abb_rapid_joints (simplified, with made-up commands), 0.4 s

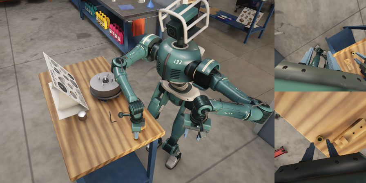R joints 93 -5 -103 65 -81 79 -66, 477 87 56, -1 -1 -100, -71 -71 1, 40. L joints 95 75 -75 112 99 -108 69, 384 359 206, 0 0 -100, 50 -87 0, 46. Torso joints 383. Base. Camera 934 547 947, -53 -53 -67, -71 70 1
T_ROB_R: MoveAbsJ [92.9,-5.3,-103.3,65.4,-81.3,79.4,-65.7], v10, fine, tool0;
T_ROB_R: g_MoveTo 39.7;
T_ROB_L: MoveAbsJ [94.6,74.7,-74.9,112.0,99.1,-107.6,68.9], v10, fine, tool0;
T_ROB_L: g_MoveTo 46.5;
Set_torso [382.8];
Set_base [0.0,0.0,0.0];

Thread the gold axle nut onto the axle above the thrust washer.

T_ROB_R: MoveAbsJ [92.9,-5.0,-103.4,65.9,-81.6,78.9,-65.5], v10, fine, tool0;
